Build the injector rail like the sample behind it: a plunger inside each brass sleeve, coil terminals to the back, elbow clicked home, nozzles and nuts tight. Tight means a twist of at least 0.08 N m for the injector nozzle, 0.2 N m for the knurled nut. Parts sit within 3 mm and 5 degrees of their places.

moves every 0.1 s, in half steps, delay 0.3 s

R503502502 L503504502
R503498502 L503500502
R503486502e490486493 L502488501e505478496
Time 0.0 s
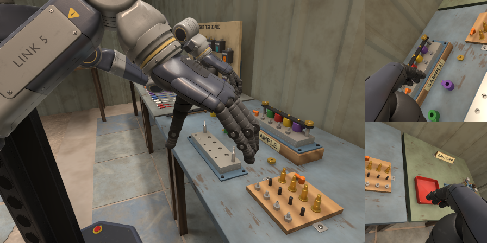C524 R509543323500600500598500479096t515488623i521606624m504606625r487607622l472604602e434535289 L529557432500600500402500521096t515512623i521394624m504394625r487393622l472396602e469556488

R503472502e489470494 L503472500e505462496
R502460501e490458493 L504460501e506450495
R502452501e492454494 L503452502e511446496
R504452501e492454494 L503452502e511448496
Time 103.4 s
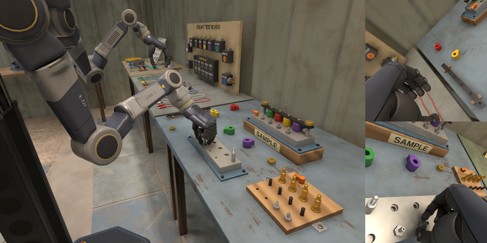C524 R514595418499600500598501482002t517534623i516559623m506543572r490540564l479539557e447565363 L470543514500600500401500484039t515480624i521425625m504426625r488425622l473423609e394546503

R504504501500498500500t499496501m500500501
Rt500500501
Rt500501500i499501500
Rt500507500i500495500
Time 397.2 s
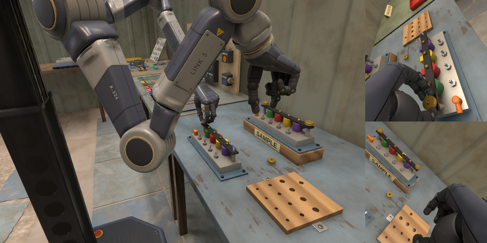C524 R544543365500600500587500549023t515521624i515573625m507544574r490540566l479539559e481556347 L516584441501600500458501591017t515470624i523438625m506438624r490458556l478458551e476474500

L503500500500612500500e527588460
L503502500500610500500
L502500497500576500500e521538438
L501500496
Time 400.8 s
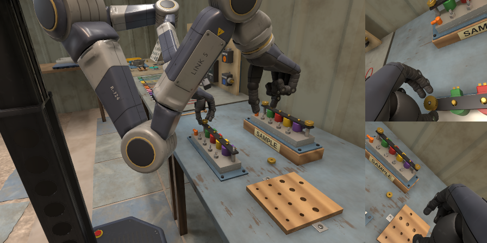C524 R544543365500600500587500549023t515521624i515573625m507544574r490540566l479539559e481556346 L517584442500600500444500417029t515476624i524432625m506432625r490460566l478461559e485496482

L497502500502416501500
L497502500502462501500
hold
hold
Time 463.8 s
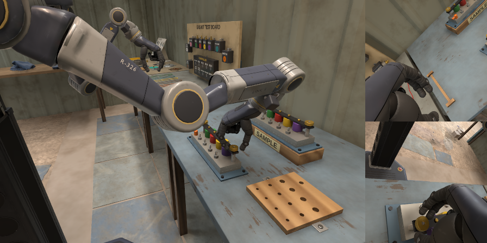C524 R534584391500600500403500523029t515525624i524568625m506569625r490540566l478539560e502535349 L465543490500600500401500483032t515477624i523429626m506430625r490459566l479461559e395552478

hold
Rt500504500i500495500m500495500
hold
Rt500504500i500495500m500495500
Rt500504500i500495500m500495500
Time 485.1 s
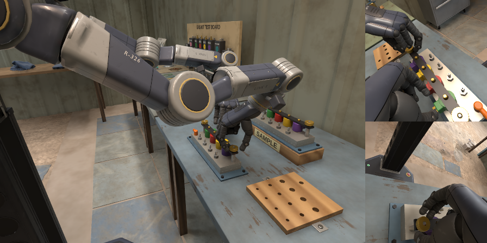C524 R534585391500600500402500519029t515525624i524569625m506568625r490540566l479539560e503535349 L528583433475597496486500599014t515474624i516433626m507457574r490460566l479461559e469524461

L466418547507468498500
L456424560508460496500e409538579
L448426566509454494500
L437420582513442492500
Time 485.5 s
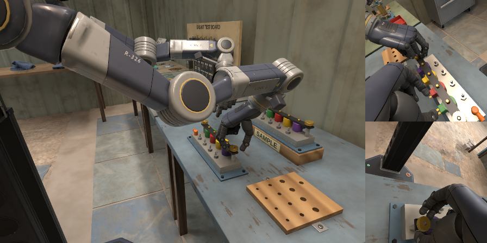C524 R534585391500600500402500519029t515525624i524569625m506568625r490540566l479539560e503535349 L525569437476597497475497597014t515474624i516433626m507457574r490460566l479461559e459527475

L425416599514432491500
L416432607514424491500
L415456609512422491500e378534524
L415480609510420490500e379544502
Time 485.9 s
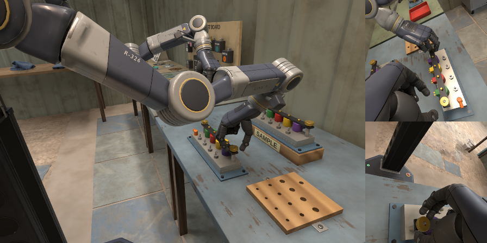C524 R534585391500600500402500519029t515525624i524569625m506568625r490540566l479539560e503534349 L511551453483599498439491579014t515474624i516433626m507457574r490460566l479461559e438533489

L415496609507422490500e382548485
L420502602506426492500
L429502592506434492500e428546459
L450504568505452494500e463544455
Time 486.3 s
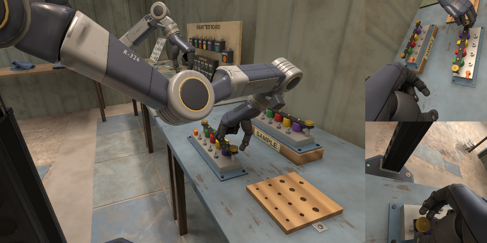C524 R534585391500600500402500519029t515525624i524569625m506568625r490540566l479539560e503534349 L492543477493600499405494530014t515474624i516433626m507457574r490460566l479461559e413541490

L471506543502470497500e486532465
L489504522500486500500e493516480
hold
hold
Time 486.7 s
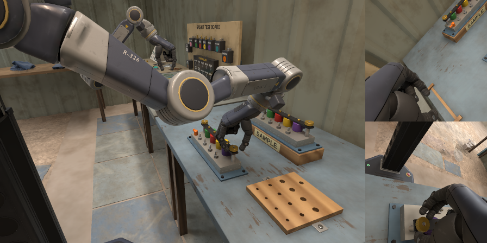C524 R534585391500600500402500519029t515525624i524569625m506568625r490540566l479539560e503534349 L478543494500600500401500487014t515474624i516433626m507457574r490460566l479461559e405549482

hold
hold
hold
hold
hold
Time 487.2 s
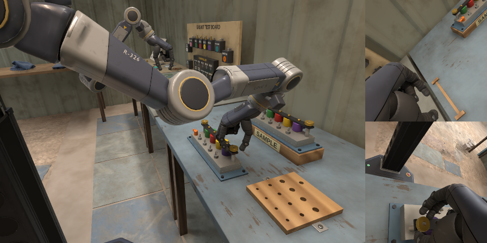C524 R534585391500600500402500519029t515525624i524569625m506568625r490540566l479539560e503534350 L477543495500600500401500484014t515474624i516433626m507457574r490460566l479461559e405550482

Rt500504500i500496500m500495500
L503502502
Ri500496500m500495500
Rt500503500i500496500m500495499
Rt500503500i500496500m500499499
Rt500499500i500496500
Rt500499500i500499500
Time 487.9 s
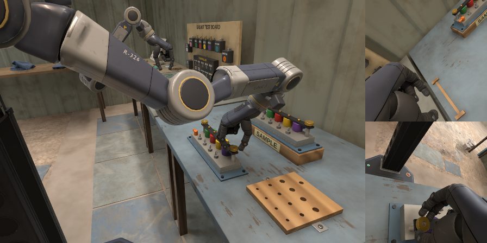C524 R534585391500600500402500519020t515529624i524564625m506564626r490540566l479539560e503534350 L477543495500600500401500484014t515474624i516433626m507457574r490460566l479461559e406550482

Rt501516496i499493498m500491497r500500499l500500499
Rt503531488i498486494m500484493r500500497l500500497
Ri498485494l501500497
Rt503529488m499484494r500500497
Ri497486495m499484493r500500497l501501498
Rl500500498
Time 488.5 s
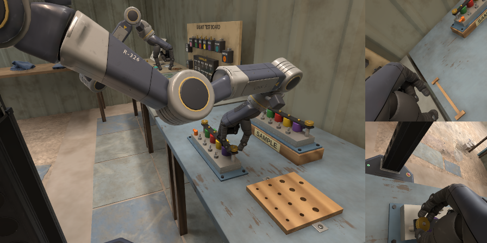C524 R534585391500600500402500519015t516531624i524561625m507563625r490540564l478540558e503534350 L477543495500600500401500484014t515474624i516433626m507457574r490460566l479461559e406550482

Rr500500497l500500498
Rr500500497l500500498
Rl502497501
hold
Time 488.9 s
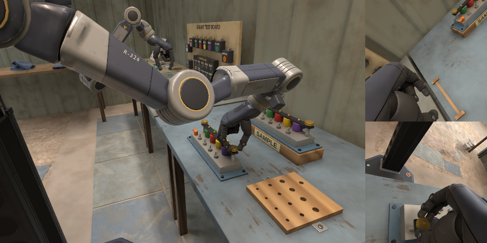C524 R534585391500600500402500519015t516531624i524561625m507562625r490540560l479540555e503534349 L477543495500600500401500484014t515474624i516433626m507457574r490460566l479461559e406550482

hold
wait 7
R506504505500544500500
R508504506500588500500
R506504505502606501500
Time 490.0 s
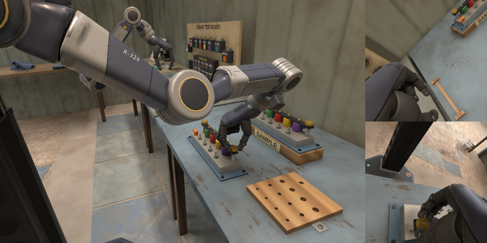C524 R534585391500600500402500519015t516531624i524561625m507562625r491540559l480537556e503534349 L477543495500600500401500484014t515474624i516433626m507457574r490460566l479461559e406550482

R508504503500608500500
R508504503500608500500
R509504502500608500500
R509504502501608498500
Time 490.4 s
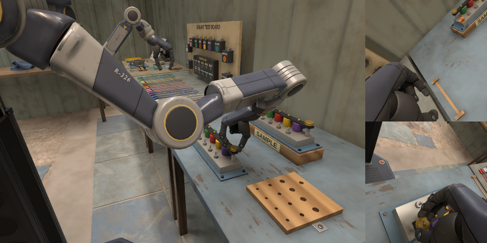C524 R534585391500600500431500572015t516532624i524561625m508562625r491540559l480537556e491549340 L477542495500600500401500484014t515474624i516433626m507457574r490460566l479461559e406550482

R507504500500608497500
R508504499498610499500
R508504499500610500500
R508504499498608499500
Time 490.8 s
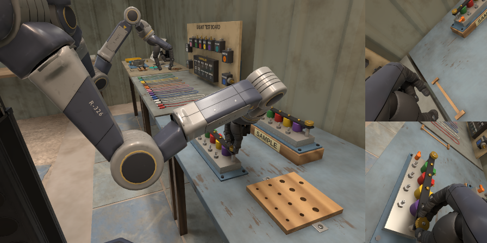C524 R534585391500600500504500600015t516531624i524561625m508563625r491540559l480537556e472561337 L477543495500600500401500484014t515474624i516433626m507457574r490460566l479461559e405550482

R508502496498600499500
R508502496500564497500
hold
hold
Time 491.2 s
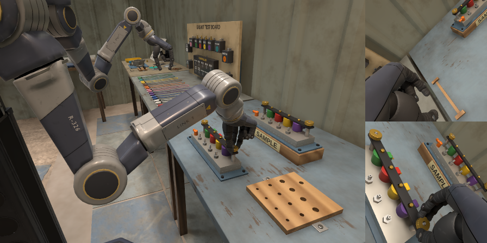C524 R534585391499600500575501566015t513532624i524560625m508564625r491540559l480537556e458566337 L477543496500600500401500484014t515474624i516433626m507457574r490460566l479461559e406549482

hold
R509502494497526500500
R509502494497548500500
R509502494498536499500
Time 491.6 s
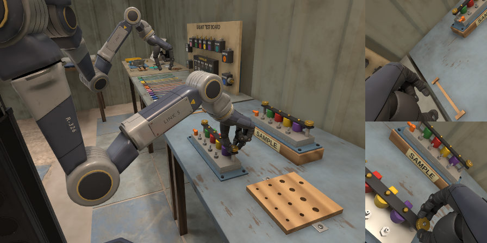C524 R534585391500600501586500551015t512532624i524559625m508564625r491540559l480537556e456566337 L477543496500600500401500484014t515474624i516433626m507457574r490460566l479461559e406549482

R508502493498514499500
R508502493497504500500
hold
hold
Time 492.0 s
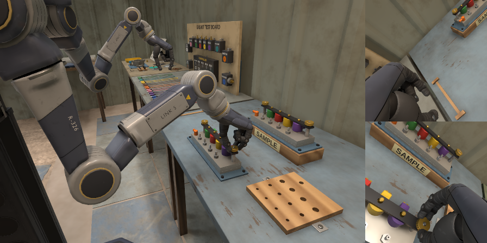C524 R534585392500600502595500531015t511532624i524559625m508564626r491540559l480537556e456566338 L477543496500600500401500484014t515474624i516433626m507457574r490460566l479461559e406550482

R508504493497526500500
R508504493497548500500
R508502493497536500500l499500500
R506502492497514500500
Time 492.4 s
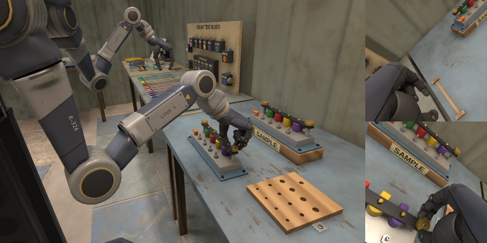C524 R534585392500600501596500529015t511532624i524559625m508564626r491540559l480537556e457566339 L477543496500600500401500484014t515474624i516433626m507457574r490460566l479461559e406550482

Rt510528489
R506502492496502499500l501500500
hold
hold
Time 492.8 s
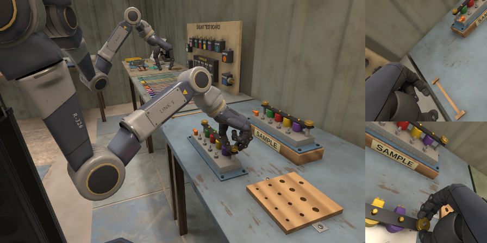C524 R534585392500600502600500509014t509532623i525559625m508564626r491540558l479537555e458565340 L477543496500600500401500484014t515474624i516433626m507457574r490460566l479461559e406550482

R506504492497526500500
R506504492499548502500
R506502492497536500500
R506502492496516502500
